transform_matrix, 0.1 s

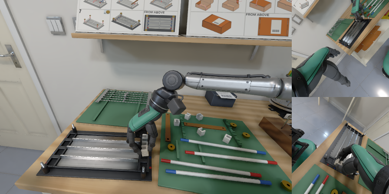R 464 -39 875, -19 -13 -97, 9 98 -15, 16, tips 15 32 124, 24 63 125, 6 63 125, -10 43 56, -22 42 51. L 305 387 1010, 0 1 -100, -86 50 1, 96, tips 15 12 123, 21 -106 124, 4 -106 125, -13 -107 122, -28 -104 102. Base. Head -6 14. Camera 217 -9 1197, 86 -10 -49, -10 -99 3
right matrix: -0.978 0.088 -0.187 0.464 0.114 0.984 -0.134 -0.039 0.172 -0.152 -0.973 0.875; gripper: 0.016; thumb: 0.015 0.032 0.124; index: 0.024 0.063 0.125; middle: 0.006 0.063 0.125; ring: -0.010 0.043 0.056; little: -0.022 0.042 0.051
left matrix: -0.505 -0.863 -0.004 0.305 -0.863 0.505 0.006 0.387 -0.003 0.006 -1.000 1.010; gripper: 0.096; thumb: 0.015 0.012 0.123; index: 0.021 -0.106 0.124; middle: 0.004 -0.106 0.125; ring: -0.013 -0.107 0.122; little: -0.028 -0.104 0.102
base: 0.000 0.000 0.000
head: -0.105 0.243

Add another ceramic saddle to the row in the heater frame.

right matrix: -0.975 0.123 -0.184 0.465 0.148 0.980 -0.133 -0.038 0.164 -0.157 -0.974 0.865; gripper: 0.001; thumb: 0.016 0.039 0.122; index: 0.023 0.059 0.124; middle: 0.007 0.060 0.124; ring: -0.010 0.042 0.056; little: -0.021 0.041 0.052
left matrix: -0.505 -0.863 -0.003 0.304 -0.863 0.505 0.006 0.386 -0.004 0.006 -1.000 1.011
